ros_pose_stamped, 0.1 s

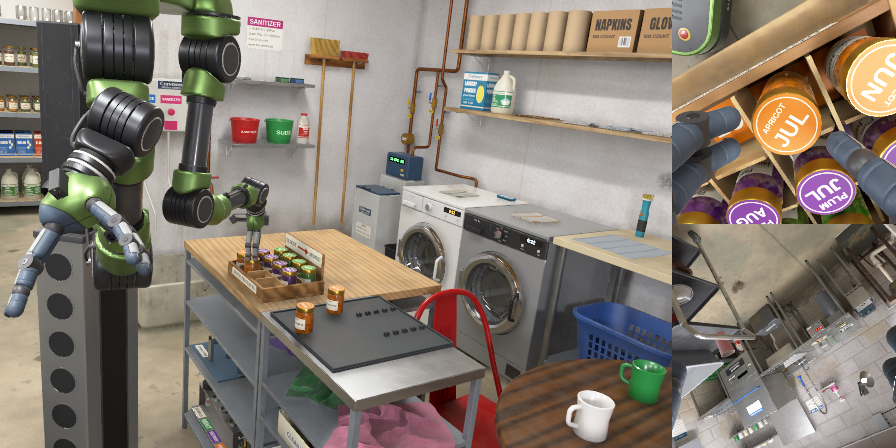R 287 -676 1304, 43 -70 -57, 88 19 43, 126, tips 0 -75 146, 12 74 147, -12 74 147. L 123 544 949, 1 -2 -100, -13 99 -2, 56, tips 0 37 145, 12 -36 146, -12 -36 147. Base. Camera 651 -1230 1549, -14 96 -25, 98 17 8
right_pose: {position: {x: 0.2868, y: -0.6757, z: 1.3042}, orientation: {x: 0.627, y: 0.627, z: -0.109, w: 0.450}}
right_gripper: {position: 0.1261}
right_thumb: {thumb_x: 0.0000, thumb_y: -0.0749, thumb_z: 0.1456}
right_index: {index_x: 0.0115, index_y: 0.0736, index_z: 0.1467}
right_middle: {middle_x: -0.0115, middle_y: 0.0736, middle_z: 0.1467}
left_pose: {position: {x: 0.1230, y: 0.5444, z: 0.9494}, orientation: {x: -0.067, y: 0.998, z: -0.011, w: 0.003}}
left_gripper: {position: 0.0559}
left_thumb: {thumb_x: 0.0000, thumb_y: 0.0369, thumb_z: 0.1451}
left_index: {index_x: 0.0115, index_y: -0.0361, index_z: 0.1464}
left_middle: {middle_x: -0.0115, middle_y: -0.0361, middle_z: 0.1467}
base: {forward: 0.0000, left: 0.0000, turn_left: 0.000}

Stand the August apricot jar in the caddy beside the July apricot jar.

right_pose: {position: {x: 0.2869, y: -0.6760, z: 1.3040}, orientation: {x: 0.627, y: 0.627, z: -0.109, w: 0.450}}
left_pose: {position: {x: 0.1615, y: 0.5142, z: 0.9754}, orientation: {x: -0.040, y: 0.999, z: -0.011, w: 0.002}}
left_gripper: {position: 0.0571}
left_thumb: {thumb_x: 0.0000, thumb_y: 0.0376, thumb_z: 0.1451}
left_index: {index_x: 0.0115, index_y: -0.0371, index_z: 0.1464}
left_middle: {middle_x: -0.0115, middle_y: -0.0371, middle_z: 0.1467}
base: {forward: 0.0000, left: -0.0001, turn_left: 0.000}
